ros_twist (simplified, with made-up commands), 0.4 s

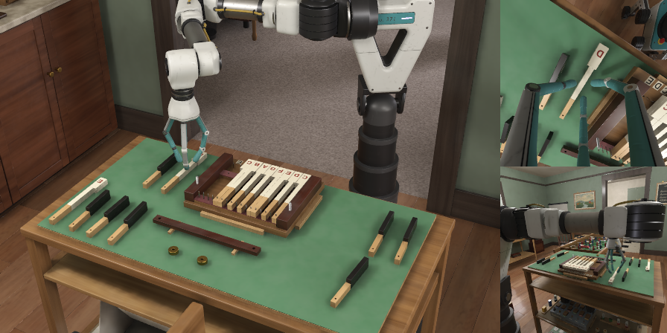R 232 -588 52, -2 -2 -100, 52 86 -3, 35, tips 0 -24 199, 20 12 200, -21 12 200. Base. Camera 1845 -456 1072, -84 2 -54, 4 100 -3

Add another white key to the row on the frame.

twist: {linear: {x: 0.002, y: -0.001, z: -0.047}, angular: {x: -0.03, y: -0.01, z: 0.02}}
gripper: {position: 0.032}
thumb: {thumb_x: 0.000, thumb_y: 0.003, thumb_z: 0.000}
index: {index_x: -0.004, index_y: -0.001, index_z: 0.000}
middle: {middle_x: 0.005, middle_y: -0.001, middle_z: 0.000}
cmd_vel: {linear: {x: 0.000, y: 0.000}, angular: {z: 0.000}}
